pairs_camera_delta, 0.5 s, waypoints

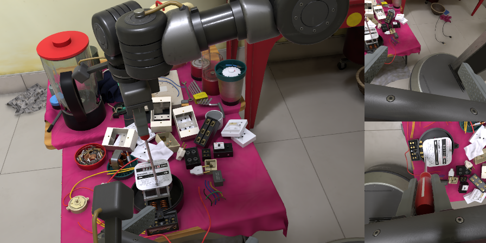R -80 6 794, 9 75 66, -28 -62 74, 20. L 14 120 438, 43 -17 89, 90 18 -40, 110. Camera 808, -9 -75 -66

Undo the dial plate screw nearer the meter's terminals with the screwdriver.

R: position x=+0 y=+2 z=+2 grip=-20 | L: position x=+0 y=+0 z=+0
